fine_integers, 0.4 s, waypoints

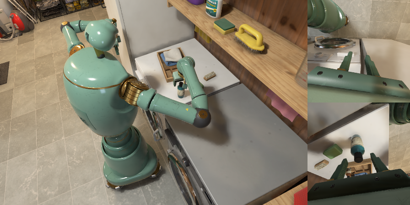R 410 -245 969, 18 30 -94, -83 55 1, 69. L 378 327 975, 0 0 -100, 56 83 0, 39. Base. Camera -267 -780 1831, 41 50 -77, 68 -72 -10
41011,-24539,96874,-13331,24877,2528,6852,37806,32683,97478,-9211,-29992,-48,3878,0,0,0

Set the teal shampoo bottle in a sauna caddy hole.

40779,-24694,92014,-13257,24986,2427,5339,37811,32679,97476,-9208,-29991,-50,3878,5,5,1
